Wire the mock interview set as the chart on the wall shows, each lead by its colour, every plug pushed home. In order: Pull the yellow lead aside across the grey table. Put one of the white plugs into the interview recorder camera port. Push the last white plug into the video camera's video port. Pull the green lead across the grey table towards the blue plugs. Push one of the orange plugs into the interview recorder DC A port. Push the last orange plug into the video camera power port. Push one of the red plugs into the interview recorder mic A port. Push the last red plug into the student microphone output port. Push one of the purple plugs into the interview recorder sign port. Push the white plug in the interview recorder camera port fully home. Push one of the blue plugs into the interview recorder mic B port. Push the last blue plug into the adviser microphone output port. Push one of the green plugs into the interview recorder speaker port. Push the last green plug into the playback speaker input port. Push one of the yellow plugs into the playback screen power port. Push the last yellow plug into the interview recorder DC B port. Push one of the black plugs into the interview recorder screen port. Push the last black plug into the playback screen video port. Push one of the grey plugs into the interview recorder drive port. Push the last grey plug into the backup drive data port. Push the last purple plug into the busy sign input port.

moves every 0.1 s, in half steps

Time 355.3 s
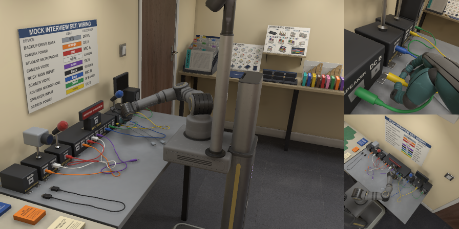C521 R431693695452586517534500594002t516528590i516547591m506538552e520630678

R497500501
hold
hold
R494500504499500497500e495508498
R490500507496500494500
R485502509495500491500
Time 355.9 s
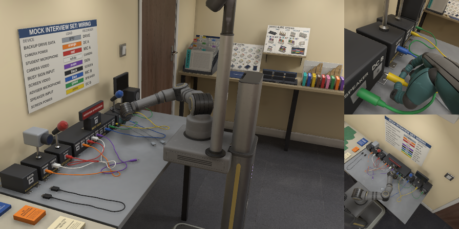C521 R430693696453587517534500594002t516528590i516548591m506538552e519631678

R488504508496498489500
R488502508
R490500507
R489498504
R490500502
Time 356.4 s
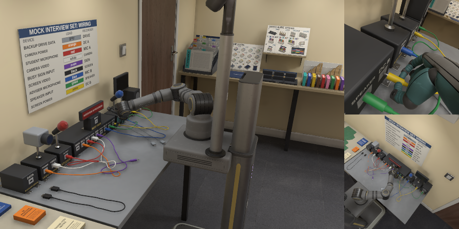C521 R428694697458589515534501594002t516528590i516548591m506538552e515631677

hold
Rt501509496i501491495
Rt501511495i501489494
Rt502513494i502488493
Rt502514493i501486491
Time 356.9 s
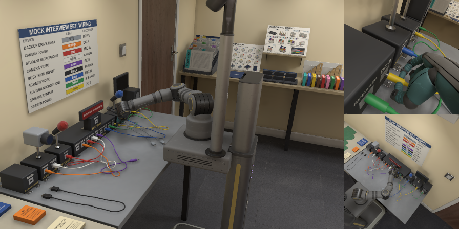C521 R427694698458589515534501594002t515529590i517547591m506538552e515631676

Rt503516492i502485490
Rt503516491i503485490
R497498501
R497496501
R496496500
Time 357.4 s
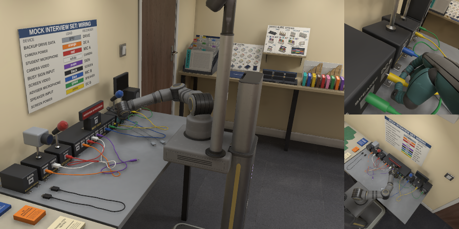C521 R427694697458589515533501594001t515529590i516547591m506538552e515631676

R496496500
hold
R493498501
R490498502
R488498501
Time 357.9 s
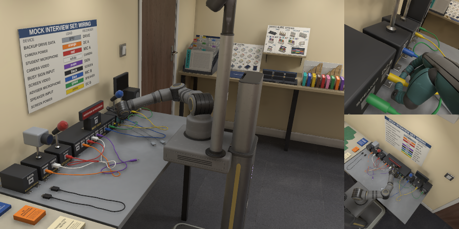C521 R427693698458589515534500594001t514529590i516547591m506538552e514631676

R486500502
R484500502
R484500502
R482498501
R481500503
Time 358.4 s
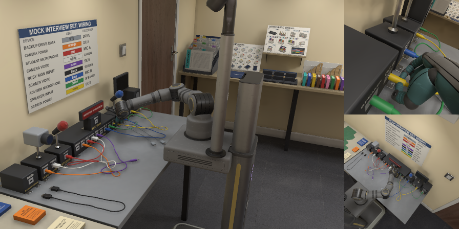C521 R425693698458589515534500594001t514529589i515547591m506538552e513631675

R482500501
R482500501
hold
R484500502
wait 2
R491500500
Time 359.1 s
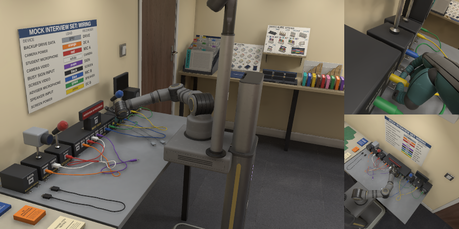C521 R424693698458589515534501594001t513529589i515548591m506538552e512631675

R497500497
R504500495
R507500494
R507500494
hold
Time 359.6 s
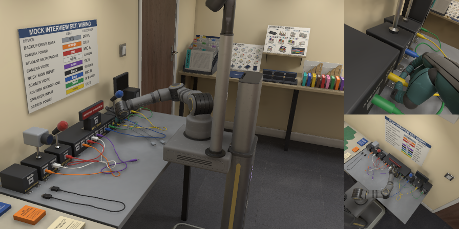C521 R425693698457589515534501594001t515529590i515548591m506538552e513631676

Rt501516491i504484489
hold
hold
R500498500
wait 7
Rt500511494i503488493
R503500499t500503498i501496498
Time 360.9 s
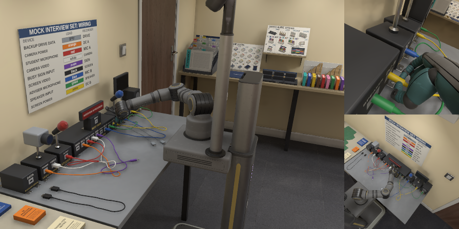C521 R425693697458589514534501594001t515529590i515548591m506538552e513631676

Rt500499500i500501500
R505500498t500499500
Rt500498500i500502500
hold
hold
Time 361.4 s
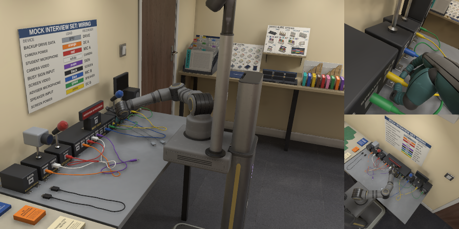C521 R426693697457589515534501594006t515526590i515551592m506538552e514630676

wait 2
R504498500
R510496498
R515494496t500501500
R518488495
R518472495i500501500m500499504
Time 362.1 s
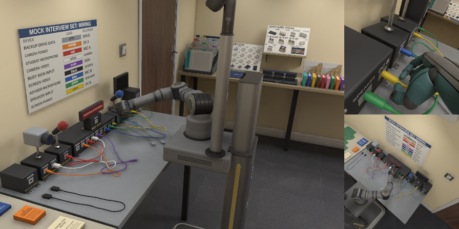C521 R429692696457589515533501594005t515527590i515551592m506538552e516630677

R519456493m500499505
R529442489m500500505
R542436484t499500501m500500505e544468513
R563440478m500500505e557472515
R573446474e562474513
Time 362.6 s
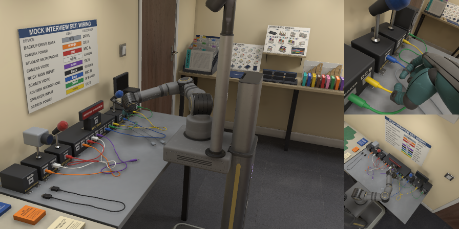C521 R438679693457589515533501594005t515527591i515551592m506537561e524623679

R573452474e566472510
R565460477
R552468482m500500501
R540476485
R523486493
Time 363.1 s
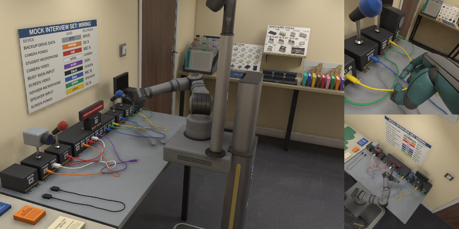C521 R451671688457589515533500594005t514527591i515551592m506537562e537617681

hold
hold
R498500499
hold
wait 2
B500504500
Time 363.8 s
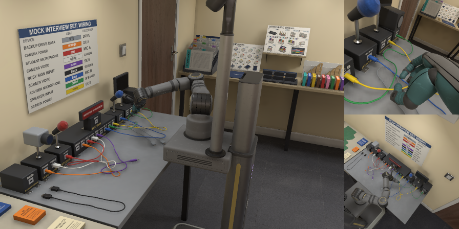C521 R451671688457589515533501594005t514527591i515552592m506537562e538617681

B500514500
B500529500
B500542500
B500553500
B500560500
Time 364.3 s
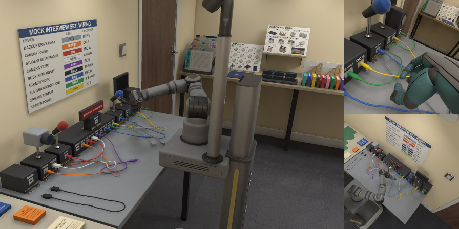C521 R446671673457589514533501594005t514527591i515552592m506537562e532617666

B499563499
B499562499
B500558500
B500550500
B500538500
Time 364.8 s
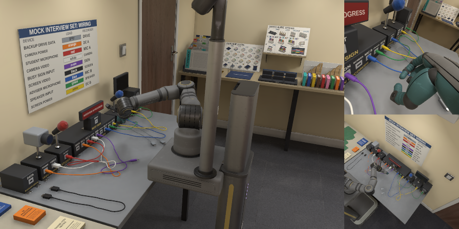C521 R436671646457589515534500594005t514527591i515552592m506537562e522617637

B500524500
hold
hold
hold
hold
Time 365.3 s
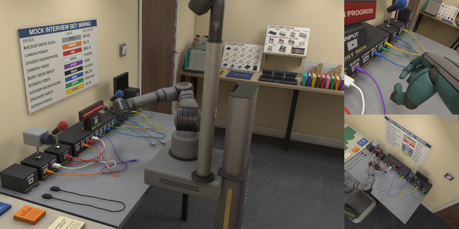C521 R434671639457589515534501594005t514527591i515552592m506537562e520617631

hold
hold
R499500497i499501500
R494500480t500494501i499506500
R484502458t500491501i499509500
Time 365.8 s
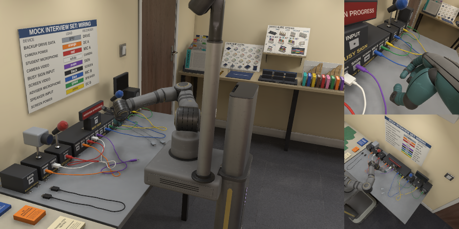C521 R433671638457589515534501594007t514526591i515553592m506537562e519617631

R475504429501498503500
R467504408t499496500e433510492
R462504389502496505500t500498499e417496485
R457504375e397460467
R454502368502496505500t500500499e384428446
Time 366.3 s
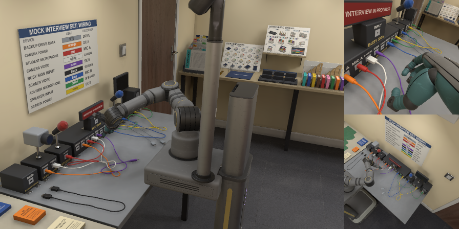C521 R426672617455588515532500595018t514518591i514561592m506537562e503615628

R453502365e380428426
R453498365500496504500e388442417
R453500365e396454405
R455500366501496503500e405472400
R455502366501496503500e412486394
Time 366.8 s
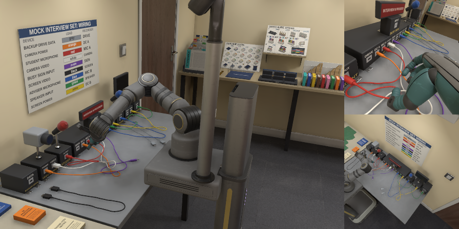C521 R415672586452586515530500595018t514518590i514561592m506537562e478603609

R455504366500496504500e423492388
R453508365e433502386
R454514368500496504500e439524387
R456522373e450532387
R461530386500496504500e462532391
